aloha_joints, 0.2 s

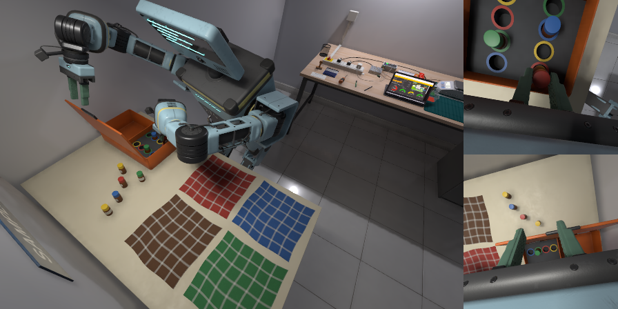R joints 149 40 -89 89 100 -94 38, 564 -210 389, 36 8 -93, 23 -97 1, 50. L joints 128 -4 -100 109 -95 62 39, 325 -152 106, 7 -30 -95, -97 -23 0, 26. Torso joints 389. Base. Camera 638 592 831, -49 -45 -74, -72 69 6
[2.236, -0.067, -1.745, 1.909, -1.666, 1.090, 0.676, 0.23, 2.607, 0.691, -1.548, 1.560, 1.751, -1.645, 0.667, 0.45, 0.389, 0.000, 0.000, 0.000]

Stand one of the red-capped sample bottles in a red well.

[2.228, -0.071, -1.753, 1.905, -1.677, 1.085, 0.679, 0.20, 2.606, 0.691, -1.548, 1.560, 1.751, -1.645, 0.667, 0.45, 0.389, 0.000, 0.000, 0.000]
